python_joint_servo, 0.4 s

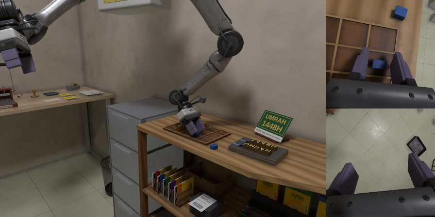R joints 46 21 -59 90 -120 82 -80, 517 -32 1203, 0 35 -94, 72 65 24, 94. L joints -24 36 -65 87 -29 -86 -19, -7 331 902, 18 66 -73, 97 -26 0, 42. Torso joints 716. Camera 889 738 1260, -81 -53 -26, -55 84 0
right.servo_j([0.795, 0.364, -1.028, 1.574, -2.089, 1.437, -1.389])
right.gripper.move(0.094)
left.servo_j([-0.412, 0.622, -1.143, 1.522, -0.515, -1.506, -0.334])
left.gripper.move(0.042)
torso.move(0.716)

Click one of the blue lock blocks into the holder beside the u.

left.gripper.move(0.002)
